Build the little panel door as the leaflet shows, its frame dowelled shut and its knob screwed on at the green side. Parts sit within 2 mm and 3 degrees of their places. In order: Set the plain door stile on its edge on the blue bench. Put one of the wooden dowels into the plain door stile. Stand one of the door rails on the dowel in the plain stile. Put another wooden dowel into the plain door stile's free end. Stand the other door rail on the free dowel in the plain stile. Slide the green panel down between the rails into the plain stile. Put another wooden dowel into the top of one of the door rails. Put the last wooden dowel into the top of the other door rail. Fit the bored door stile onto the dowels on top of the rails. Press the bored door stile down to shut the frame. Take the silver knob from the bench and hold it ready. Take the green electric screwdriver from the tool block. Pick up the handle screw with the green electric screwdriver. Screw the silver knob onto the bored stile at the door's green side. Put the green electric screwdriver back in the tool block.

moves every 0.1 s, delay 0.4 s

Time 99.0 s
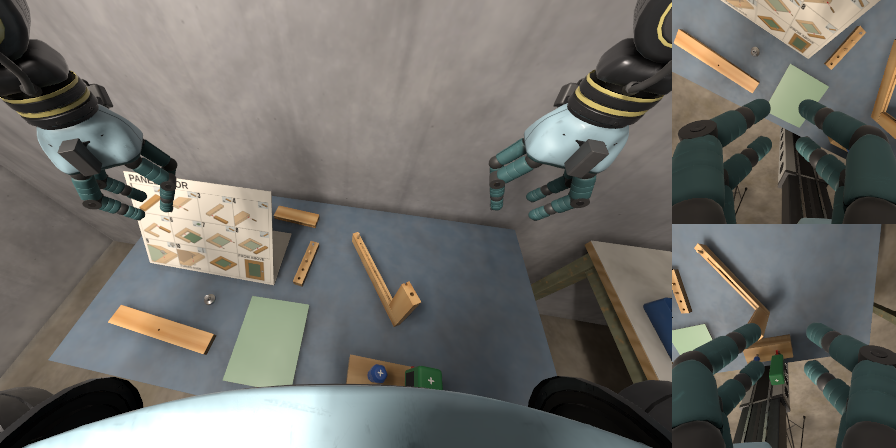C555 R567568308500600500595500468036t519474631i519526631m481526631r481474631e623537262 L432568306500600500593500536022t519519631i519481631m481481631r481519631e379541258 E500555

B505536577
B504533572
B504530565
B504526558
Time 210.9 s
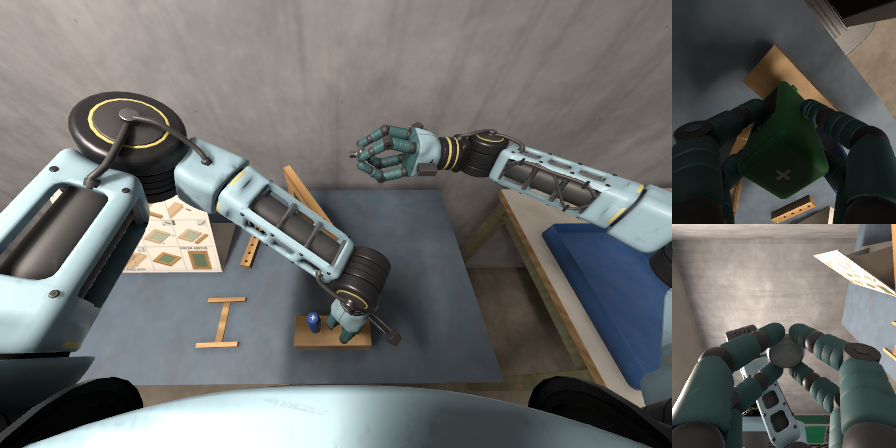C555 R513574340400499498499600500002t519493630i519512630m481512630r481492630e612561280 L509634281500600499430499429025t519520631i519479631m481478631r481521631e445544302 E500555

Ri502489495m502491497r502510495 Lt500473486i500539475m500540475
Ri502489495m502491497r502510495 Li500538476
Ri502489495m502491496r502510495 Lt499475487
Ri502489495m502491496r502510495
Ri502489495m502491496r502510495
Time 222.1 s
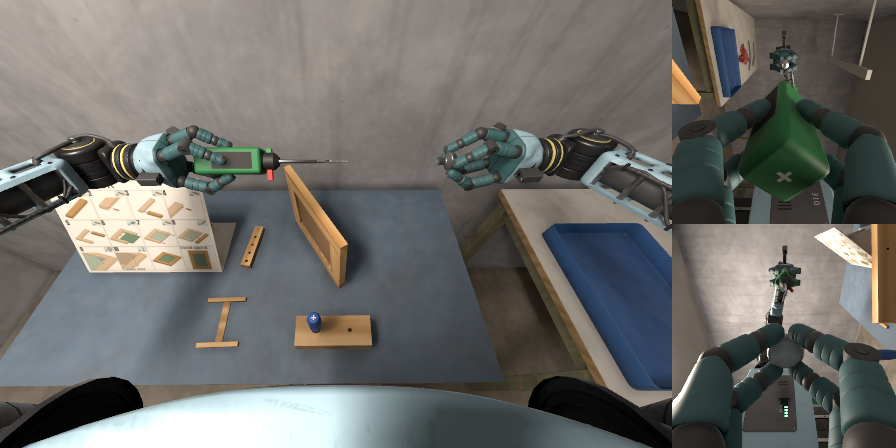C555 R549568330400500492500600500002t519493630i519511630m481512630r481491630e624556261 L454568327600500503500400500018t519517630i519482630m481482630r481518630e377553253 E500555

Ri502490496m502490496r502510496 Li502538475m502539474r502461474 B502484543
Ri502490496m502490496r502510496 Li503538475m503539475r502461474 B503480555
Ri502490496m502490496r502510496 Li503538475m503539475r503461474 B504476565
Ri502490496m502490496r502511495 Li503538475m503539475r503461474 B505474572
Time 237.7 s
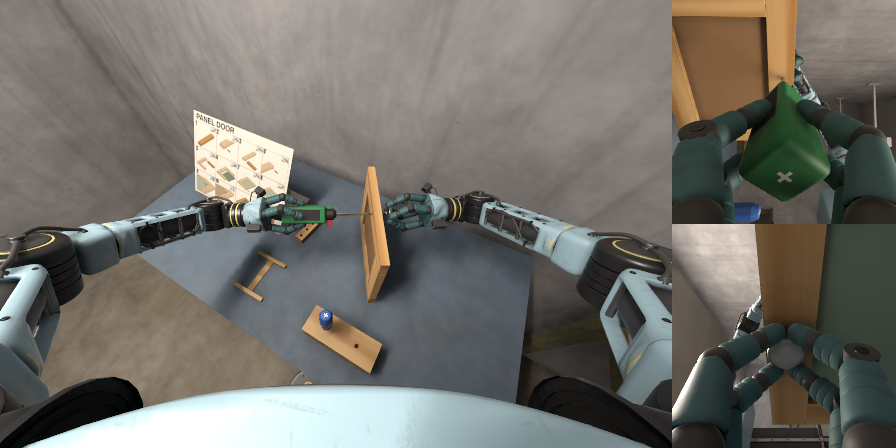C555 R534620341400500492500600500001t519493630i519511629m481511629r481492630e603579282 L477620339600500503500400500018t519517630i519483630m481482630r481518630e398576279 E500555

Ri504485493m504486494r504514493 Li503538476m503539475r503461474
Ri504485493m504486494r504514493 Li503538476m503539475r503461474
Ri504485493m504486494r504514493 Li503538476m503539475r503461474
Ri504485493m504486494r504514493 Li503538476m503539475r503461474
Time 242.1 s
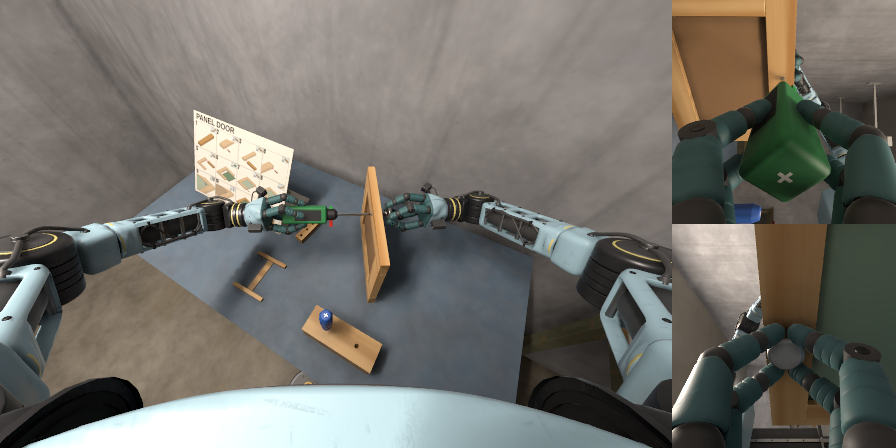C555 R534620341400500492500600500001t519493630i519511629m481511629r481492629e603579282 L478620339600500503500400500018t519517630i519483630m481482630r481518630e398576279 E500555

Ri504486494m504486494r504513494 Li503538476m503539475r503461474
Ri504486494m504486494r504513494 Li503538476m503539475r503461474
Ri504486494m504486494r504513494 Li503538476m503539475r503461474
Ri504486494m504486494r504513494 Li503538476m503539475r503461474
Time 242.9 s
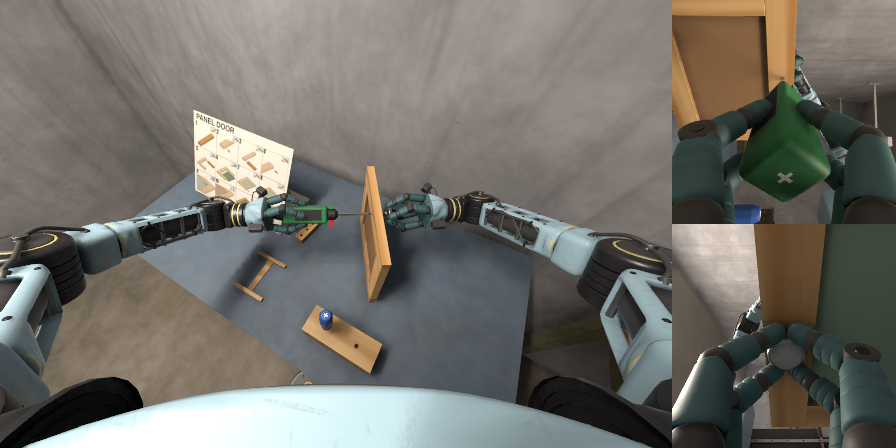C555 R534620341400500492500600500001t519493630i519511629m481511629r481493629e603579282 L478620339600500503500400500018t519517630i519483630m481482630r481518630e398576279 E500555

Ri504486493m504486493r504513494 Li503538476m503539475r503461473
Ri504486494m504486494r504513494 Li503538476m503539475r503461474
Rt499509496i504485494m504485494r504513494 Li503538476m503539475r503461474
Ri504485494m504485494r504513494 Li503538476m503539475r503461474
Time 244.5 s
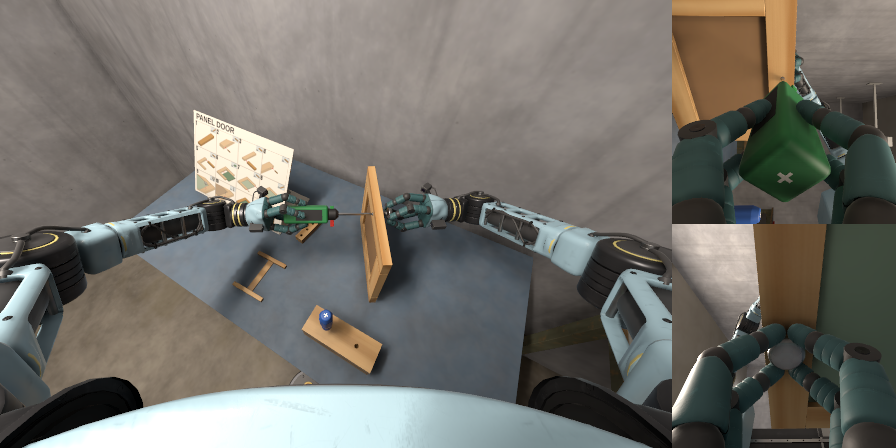C555 R534620341400500492500600500001t519494629i519511629m481512629r481493629e603579281 L479620339600500503500400500018t519517630i519483630m481482630r481518630e398576279 E500555

Ri504485493m504485493r504512494 Li503538476m503539475r503461474
Ri504485493m504485493r504512494 Li503538476m503539475r503461473
Ri504485494m504485494r504512495 Li503538476m503539475r503461473
Ri504485494m504485494r504512495 Li503538476m503539475r503461473
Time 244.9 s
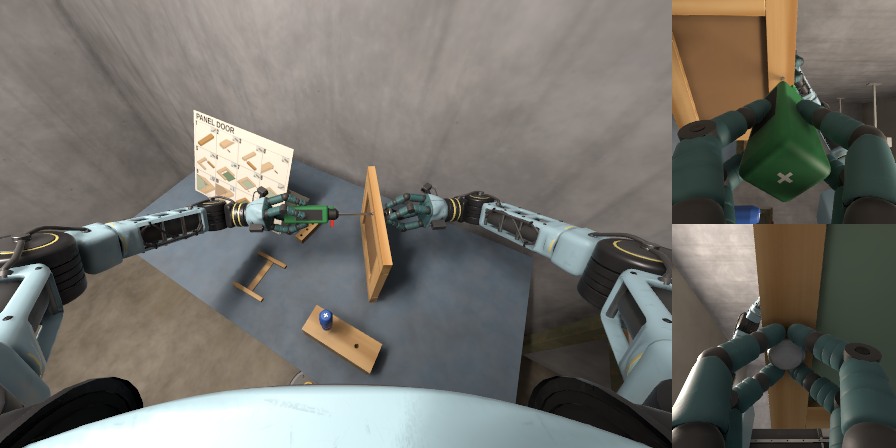C555 R534620341400500492500600500001t519494629i519511629m481512629r481493629e603579281 L479620339600500503500400500018t519517630i519483630m481482630r481518630e398576279 E500555

Ri504485493m504485493r504512494 Li503538476m503539475r503461473
Ri504485493m504485493r504512494 Li503538476m503539475r503461473
Ri504485493m504485493r504512494 Li503538476m503539475r503461473
Ri504485493m504485493r504512494 Li503538476m503539475r503461473
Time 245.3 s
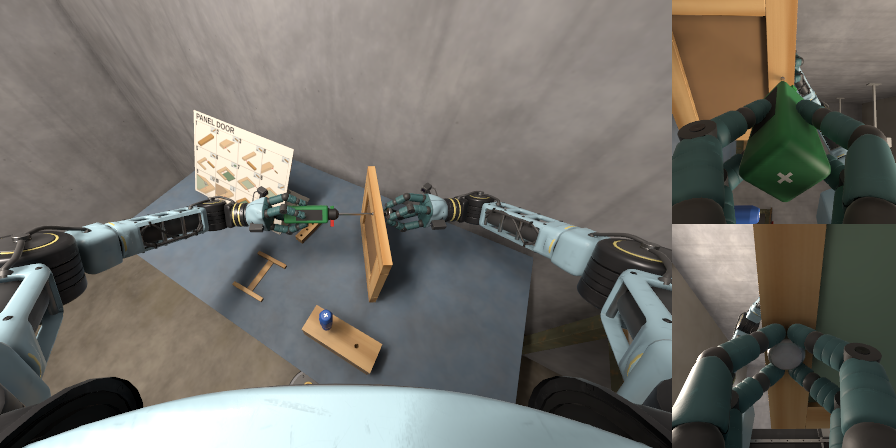C555 R534620341400500492500600500001t519494629i519511629m481512629r481493629e603579281 L479620339600500503500400500018t519517630i519483630m481482630r481518630e398576279 E500555

R495498498i504485493m504485493r504512494 L505498498i503538476m503539475r503461473
R496498498i504485493m504485493r504512494 L504498497i503538476m503539475r503461473
R498498498i504485493m504485493r504512494 L502498497i503538476m503539475r503461473
R499498498i504485493m504485493r504512494 L500498497i503538476m503539475r503461473
Ri504485493m504485493r504512494 L498498498i503538476m503539475r503461473
Ri504485493m504485493r504512494 L495498498i503538476m503539475r503461473
Ri504485493m504485493r504512494 L490498498i503538476m503539475r503461473
Ri504485493m504485493r504512494 L485498498i503538476m503539475r503461473
Ri504485493m504485493r504512494 L486498498i503538476m503539475r503461473
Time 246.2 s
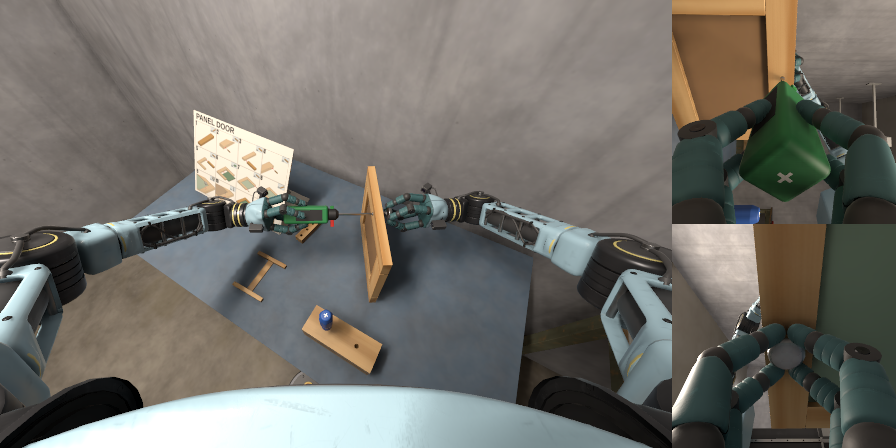C555 R534620341400500492500600500001t519494629i519511629m481512629r481493629e603579281 L479620339600500503500400500018t519517630i519483630m481482630r481518630e398576279 E500555

Ri504485493m504485493r504512494 L490499498i503538476m503539475r503461474
Ri504485493m504484493r504512494 Li503538476m503539475r503461474
Ri504485493m504484493r504512494 Li503538476m503539475r503461473
Ri504485493m504484493r504512494 Li503538476m503539475r503461473
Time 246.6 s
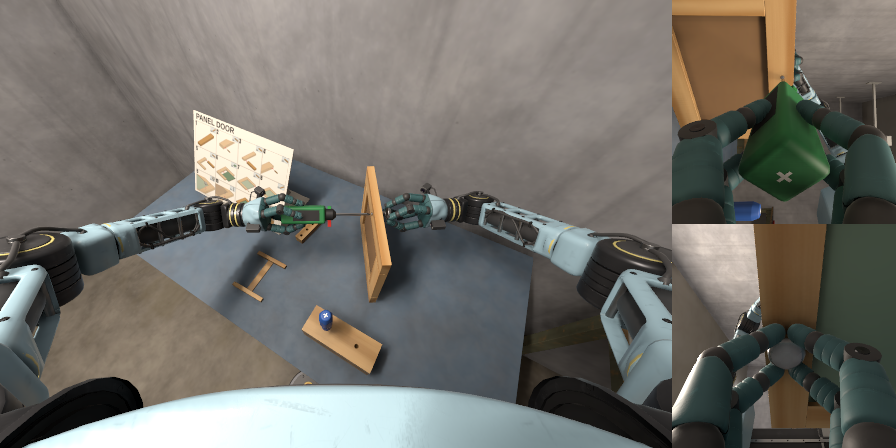C555 R534620341400500492500600500001t519494629i519511629m481512629r481493629e603579281 L476620339600500503500400500018t519517630i519483630m481482630r481518630e397576278 E500555

Ri504485493m504484493r504512494 Li503538476m503539475r503461473
Rt499508497i503486494m503485493r503512495 Li503538476m503539475r503461474
R501498498t499504498i502493497m502493497r502506497 L492496497502501501500i503538476m503539475r503461474
Rt500499500i500501500m500501500r500499500 L480493494506502504500i503538476m503539475r503461473
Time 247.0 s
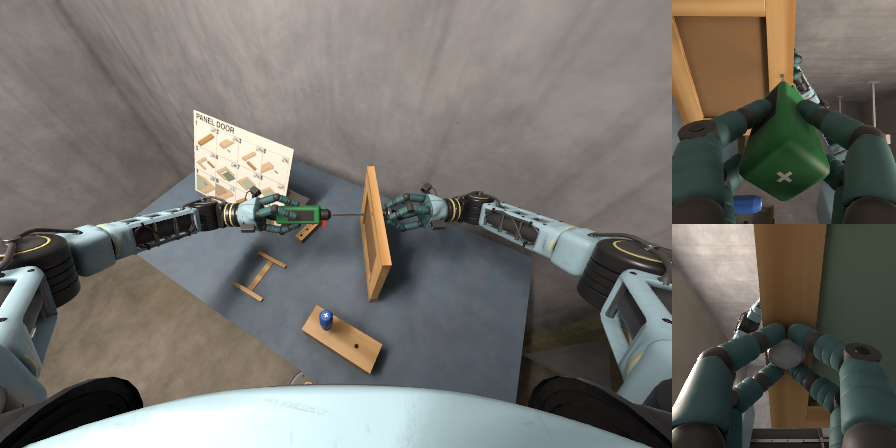C555 R534620341400500492500600500001t519494629i519511629m481512629r481493629e603579281 L474620339600500503500400499018t519517630i519483630m481482630r481518630e397576278 E500555

R502498498t500498500i500502500m500502500r500498500 L476485487518505510500i503538476m503539475r503461473
Rt500496500i500504500m500504500r500496500 L483475478532508518500i503538476m503539475r503461473
R501499498t500485500i500512500m500512500r500487500 L494466471543512525500i503538475m503539474r503461473e467456477
Rt500480501i500517501m500516501r500481501 L502460466549515528500i503538475m503539474r503461473e468452473
Rt500485501i500517501m500515501r500485501 L506457464552518529500i503538476m503539475r503461473e473452473
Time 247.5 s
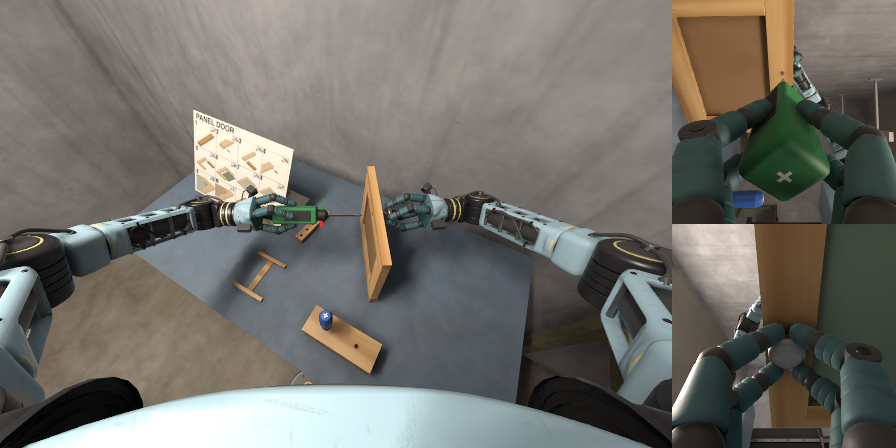C555 R534620341400500492500600500003t519493630i519513629m481513630r481492630e603579281 L471619338600502501502400496018t519517630i519483630m481482630r481518630e396575277 E500555

Rt500494501i500506501m500505501r500492501 L508456464552522529500i503538476m503539475r503461473e479459474
R508499499i500499500m500499500 L509456464550527529500i503538476m503539475r503461473e485464480
R520499500i500496500 L509456464547531529500i503538475m503539474r503461473e492470487
R532494497499501496500 L509457465544535529500i503538476m503539475r503461473e498469495
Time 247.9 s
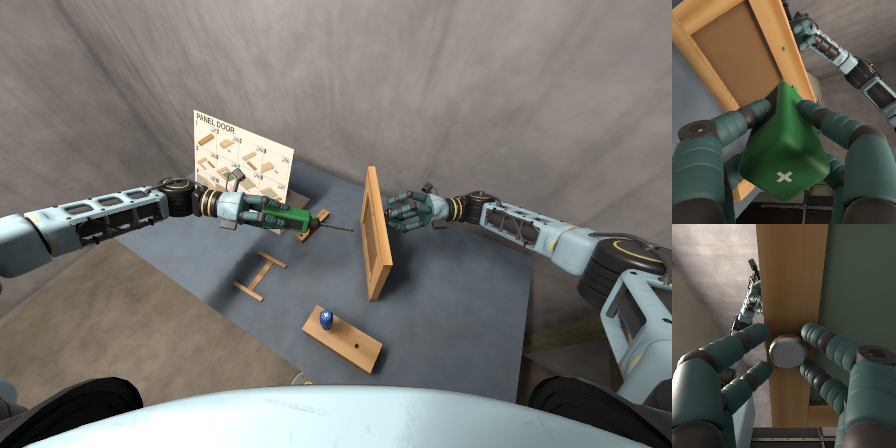C555 R535620341400500492500600500032t519477630i519525630m481525630r481478630e603579282 L469610329596529496524415454018t519517630i519483630m481482630r481518630e386563271 E500555

R540486492498501489500e526475487 L509458465541538529500i503538476m503539475r503461473
R541470482496502476500 L510459465538542529500i503538476m503539475r503461473
R536452470493503461500 L510459464534545529500i503538476m503539475r503461473
R531437460491505450500 L510459463529548529500i503538476m503539475r503461473
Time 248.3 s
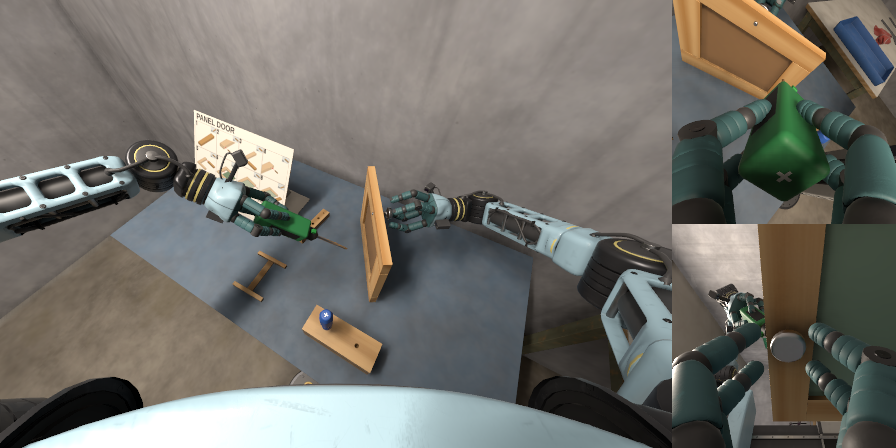C555 R538620342400500492500600500037t519474631i519527631m481527631r481474631e603579282 L471598318579561495525459412018t519517630i519483630m481482630r481518630e381551263 E500555

R526429455491507444500 L509459463525550530500i503538476m503539475r503461473
R523427454493509442500 L509459464521552530500i503538476m503539475r503461473
R523428456494511441500 L509460465517553530500i503538476m503539475r503461473e545454533
R523429458496513440500 L509464468513549527500i503538476m503539475r503461473e546457528
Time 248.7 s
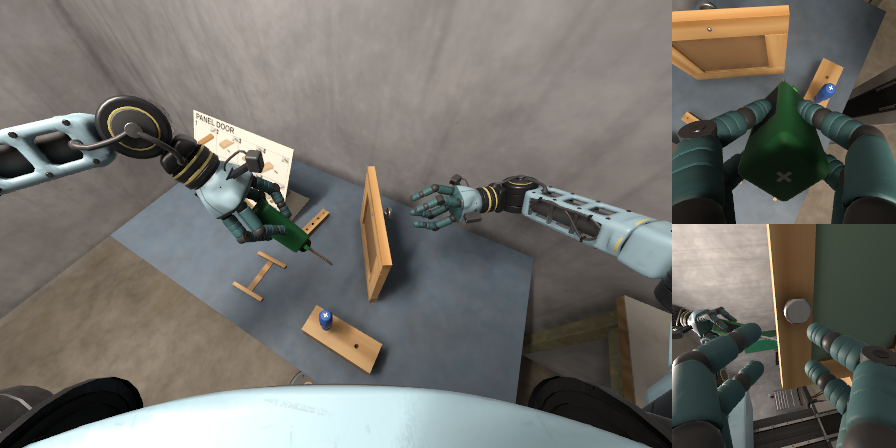C555 R550611336404526493527596495036t519474631i519526631m481527631r481474631e615567274 L474586308553585494488501401018t518517630i519483630m481482630r481518630e382541265 E500555

R524430459497515440500 L508470473510542524500i503537476m503539475r503461473e542462520
R523436463499515444500 L505479479507530517500i503538476m503539475r503461473
R520445467500513452500 L502487487504518510500i503538476m503539475r503461473
R513459476500510465500 Li503538476m503539475r503461473
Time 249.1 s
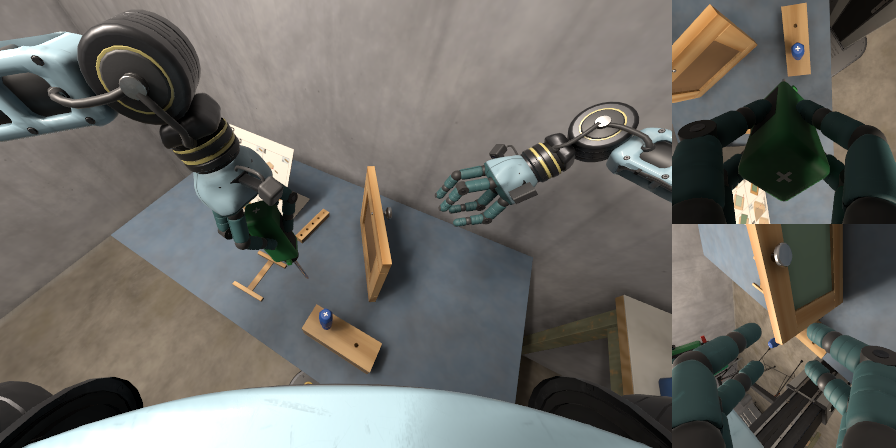C555 R558590323436577495576563484036t519474631i519526631m481527631r481474631e626550257 L476574298519598495436509423018t519517630i519483630m481482630r481518630e391529275 E500555

Li503538476m503539475r503461473
R502488493 Li503538476m503539475r503461473
L500499499i503538476m503539475r503461473
R501498498 Li503538476m503539475r503461473
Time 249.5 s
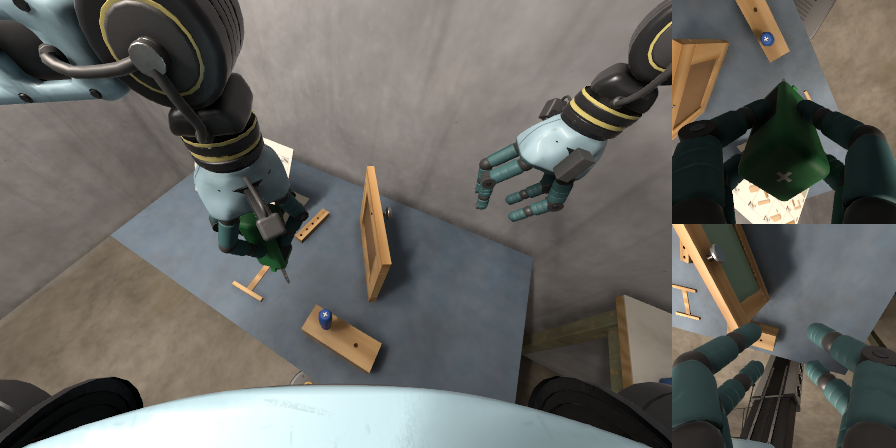C555 R566572312487599501595513471036t519474631i519526631m481527631r481474631e624541259 L477568292500600499415499448018t519517630i519483630m481482630r481518630e402519280 E500555

Li503538476m503539475r503461473
Li503538476m503539474r503461473
R499499498500500499500 Li503538476m503539474r503461473
Li503538476m503539475r503461473
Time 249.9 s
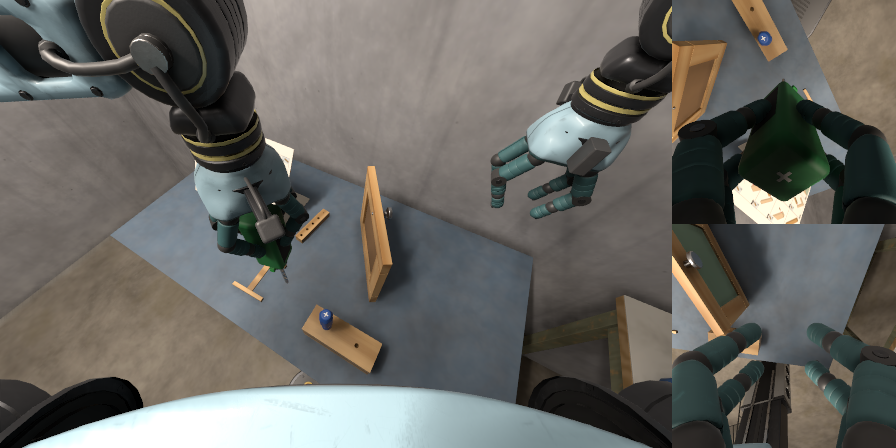C555 R568567309499600501594501467036t519474631i519526631m481527631r481474631e623538262 L478567291499600499414499449018t519517630i519483630m481482630r481518630e403519280 E500555

L498499499i503538476m503539475r503461473
Li503538476m503539475r503461473
Li503538476m503539474r503461473
Li503538476m503539474r503461473
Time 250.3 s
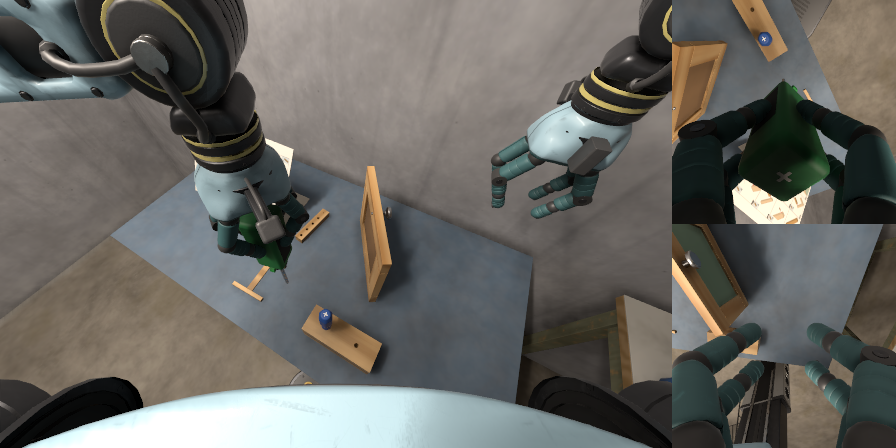C555 R568567309500600501594501467036t519474631i519526631m481527631r481474631e623538262 L478567291499600499414499449018t519517630i519483630m481482630r481518630e403519280 E500555

Li503538476m503539475r503461473
R499500499 Li503538476m503539475r503461473
Li503538476m503539475r503461473
Li503538476m503539474r503461473 B500500498
Li503538476m503539474r503461473 B497501488
Li503538476m503539475r503461473 B493503471
Li503538476m503539475r503461473 B488506453
Li503538476m503539475r503461473 B485508441
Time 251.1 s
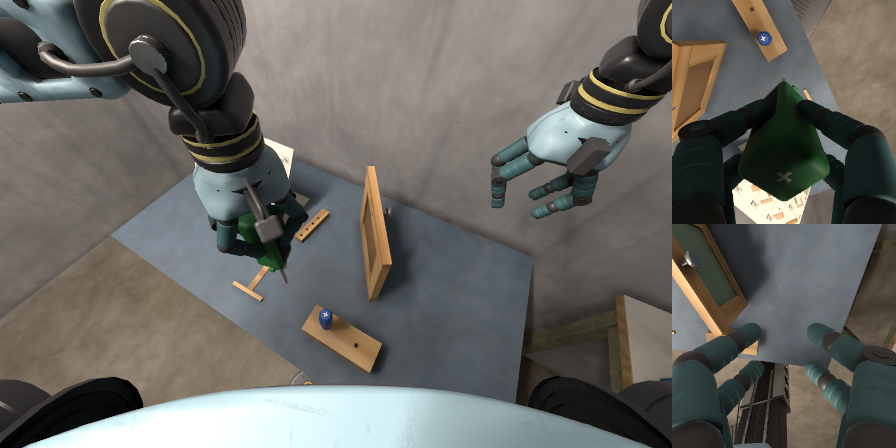C555 R568567309500600500594500467036t519474631i519526631m481527631r481474631e623538262 L477568291499600499414499449018t519517630i519483630m481482630r481518630e402519280 E500555

Li503538476m503539474r503461473 B484508437
Li503538476m503539474r503461473 B485507441
Li503538476m503539475r503461473 B488506452
Li503538476m503539475r503461473 B493504469
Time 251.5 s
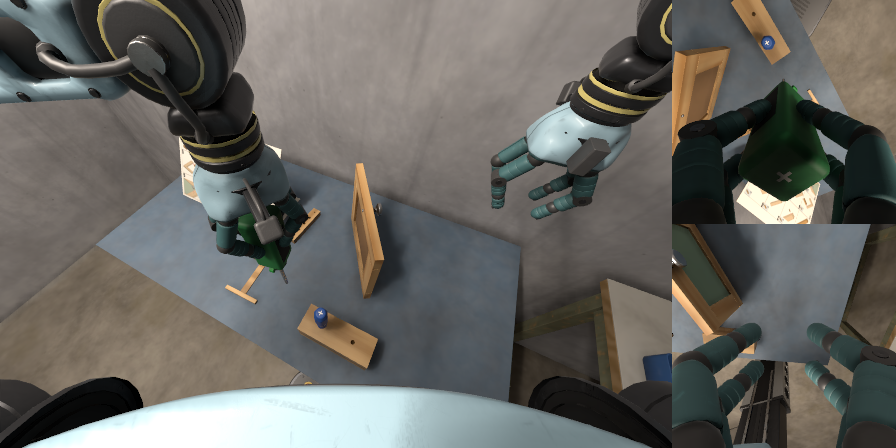C555 R568567309500600500594500467036t519474631i519526631m481527631r481474631e623538261 L477568291499600499414499449018t519517630i519483630m481482630r481518630e403519279 E500555

L498500502i503538476m503539475r503461473
Li503538476m503539474r503461473
Li503538476m503539474r503461473
Li503538476m503539475r503461473
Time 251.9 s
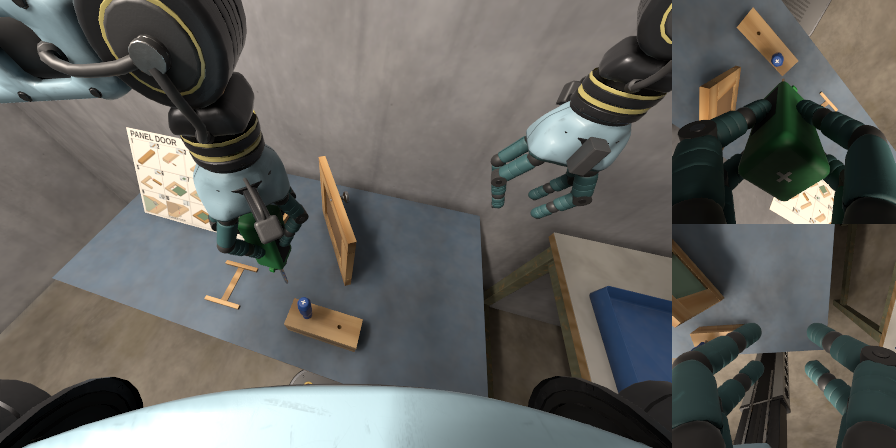C555 R568567310500600501594500467036t519474631i519526631m481527631r481474631e622538263 L477567292499600500414499449018t519517630i519483630m481482630r481518630e402519281 E500555

Li503538476m503539475r503461473
Li503538476m503539475r503461473
Li503538476m503539474r503461473
Li503538476m503539474r503461473
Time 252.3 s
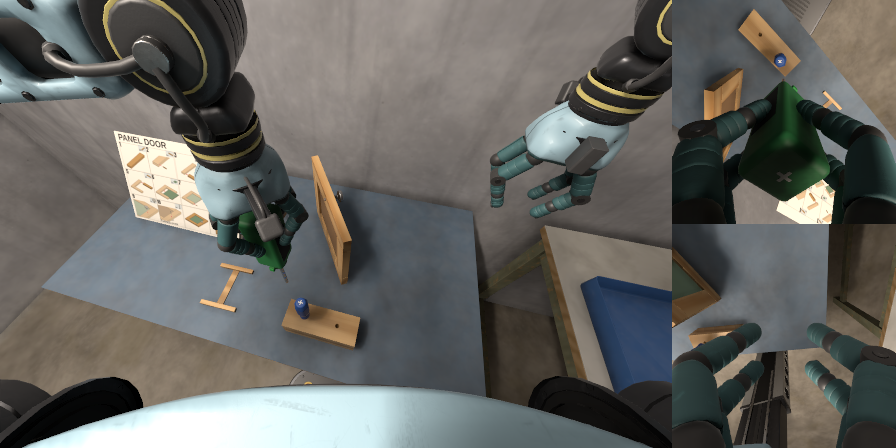C555 R568568310500600500594500467036t519474631i519526631m481527631r481474631e623538262 L477568292499600499414499449018t519517630i519483630m481482630r481518630e403519280 E500555

Li503538476m503539475r503461473
Li503537476m503539475r503461473
Li503538476m503539475r503461473
Li503538476m503539474r503461473
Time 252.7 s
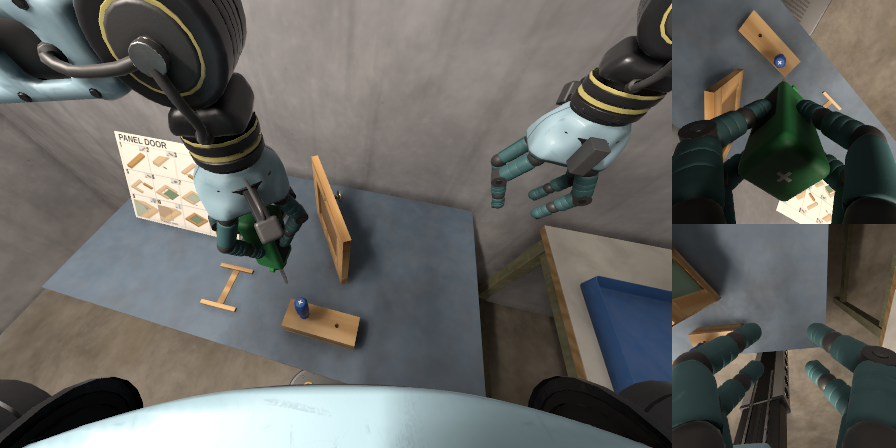C555 R568567309500600501594500467036t519474631i519526631m481527631r481474631e623538263 L477568291499600499414499449018t519517630i519483630m481482630r481518630e402519281 E500555

Li503538476m503539474r503461473
Li503537476m503539475r503461473
L505509497i503537476m503539475r503461473
L514523493i503538476m503539475r503461473
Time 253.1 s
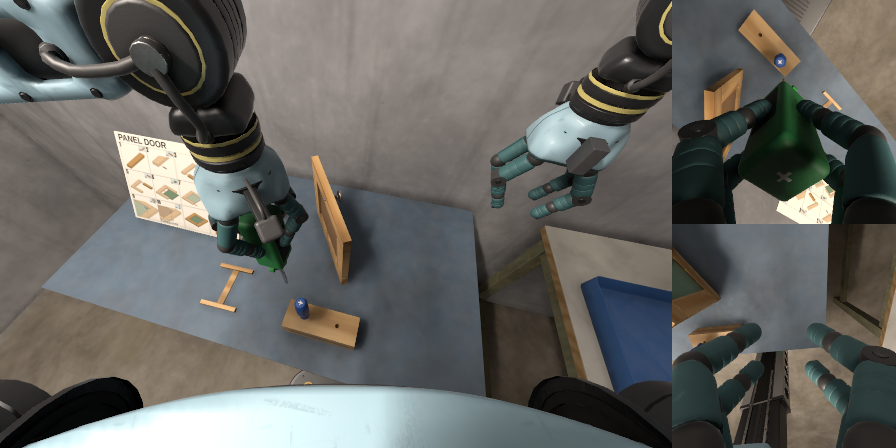C555 R568567309500600500594500467036t519474631i519526631m481527631r481474631e623538262 L477568291499600499414499449018t519517630i519483630m481482630r481518630e402519280 E500555

L529537488i503538476m503539474r503461473
L545545482i503538476m503539474r503461473e545500528
L551554480i503538476m503539475r503461473e554502531
L549562480500500500500i503538476m503539475r503461473e557508530
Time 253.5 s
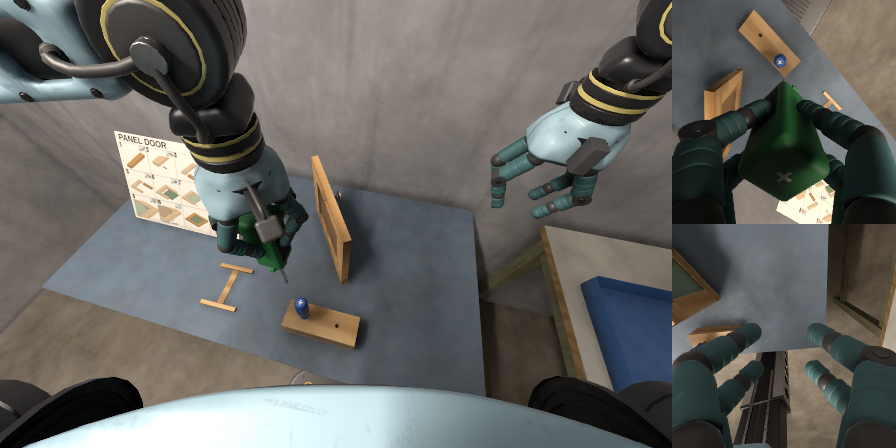C555 R568567309500600501594500467036t519474631i519526631m481527631r481474631e623538262 L478568291499600499414499449018t519517630i519483630m481482630r481518630e403519281 E500555

L539570483i503538476m503539475r503461473e552517527
L529576486i503538476m503539475r503461473e546525524
L518571489i503538476m503539475r503461473e537527519
L510562492i503538476m503539475r503461473e527525515
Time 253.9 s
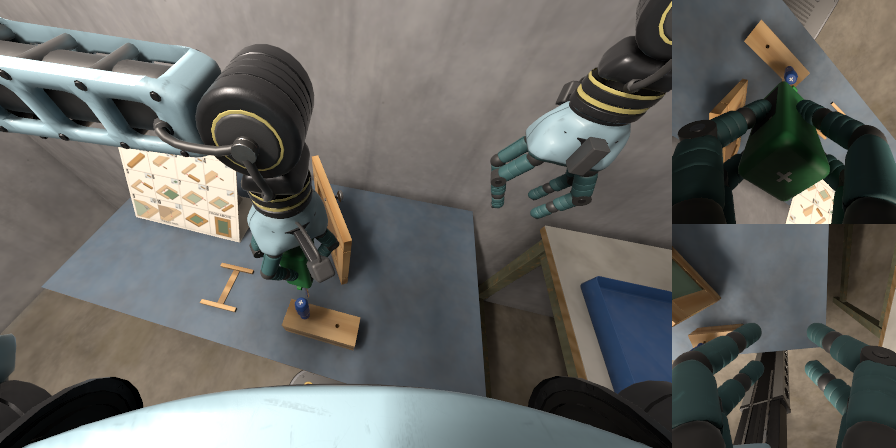C555 R568567309500600500594500467036t519474631i519526631m481527631r481474631e623538262 L489581288498600499414498449018t519517630i519483630m481482630r481518630e414519288 E500555

L504542495i503538476m503539475r503461473
L501524497i503538476m503539475r503461473
Li503538476m503539475r503461473
Li503538476m503539475r503461473
